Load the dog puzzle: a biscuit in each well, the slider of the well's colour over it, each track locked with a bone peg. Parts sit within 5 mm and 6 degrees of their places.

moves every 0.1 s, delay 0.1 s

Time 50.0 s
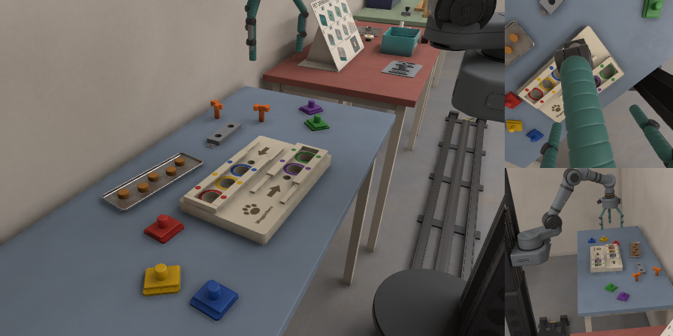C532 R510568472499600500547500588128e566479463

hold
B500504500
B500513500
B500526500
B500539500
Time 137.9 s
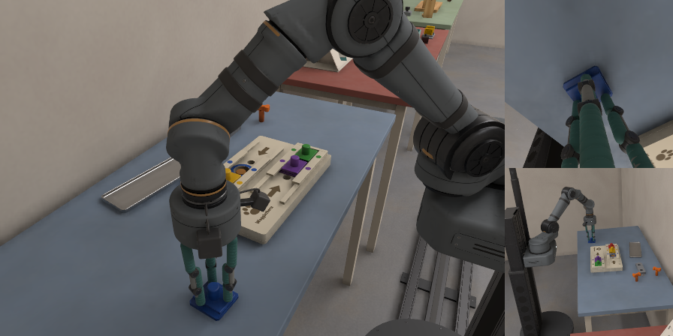C532 R485636358500600500406500535033e531527370

hold
hold
hold
hold
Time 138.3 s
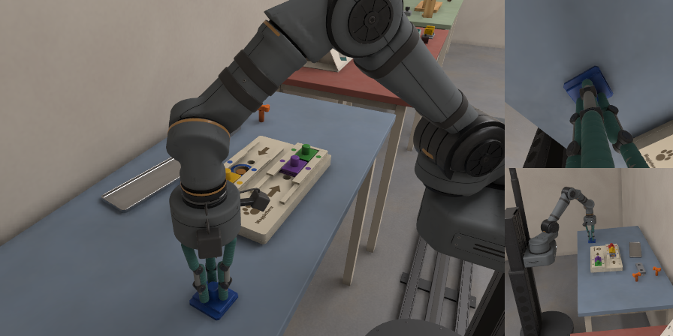C532 R485636358500600500406500535021e531527370

R500500500500500500494
R500498501
R502491505500502500500
R504483512500504500500
R507480526500509499500
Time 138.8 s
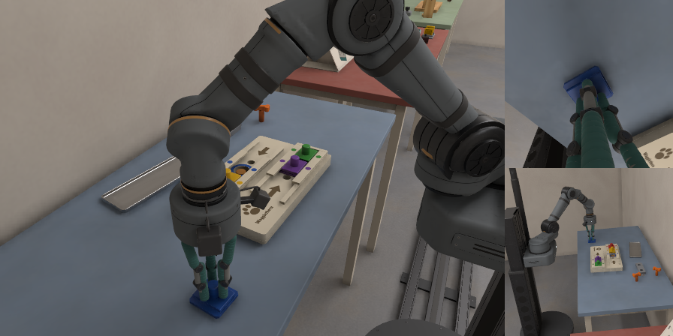C532 R485633360499600500407499536021e533525372

R510481540500513499500
R512485548500516499500
R513488549500516500500e513488524
R513490549500516500500e512490523
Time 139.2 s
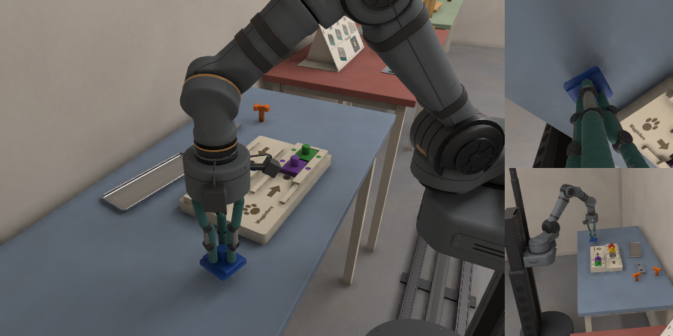C532 R489625377499600500416500554021e539518383

R513491549501516499500e510492524
R512492551501517499500e508493525
R512494551500517499500e508494525
R513495550500517500500
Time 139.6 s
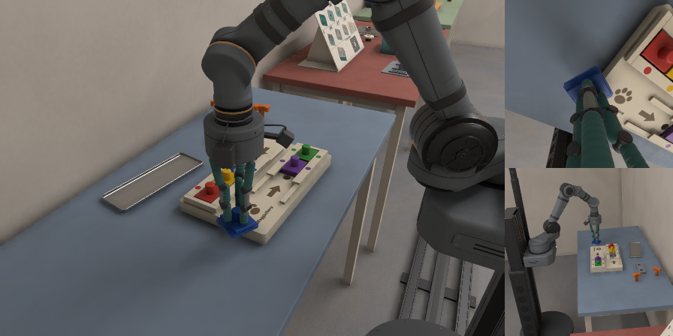C532 R495622399500600500432500573021e544514393

R513495550501516500500
R513495550501516499500
R512496550500517499500
R512497551500517500500
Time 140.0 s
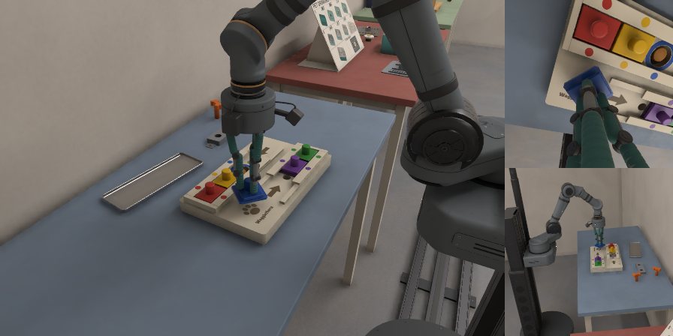C532 R500620421500600500452500588021e546513405

R512498551500516500500
R513499550501516500500
R513500550501517500500
R513500551500517500500
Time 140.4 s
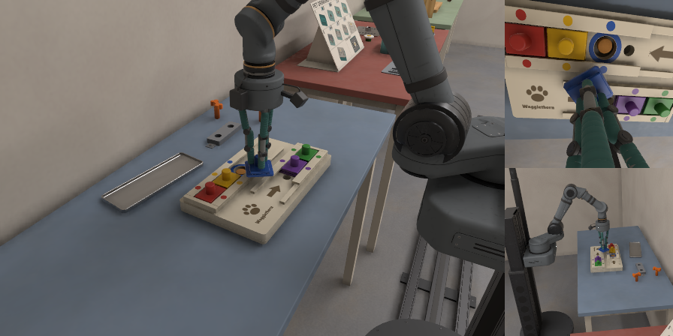C532 R506619443500600500475500597021e547514417

R512501551500517500500
R512502551501517500500
R513503550501516500500
R513505550501516500500
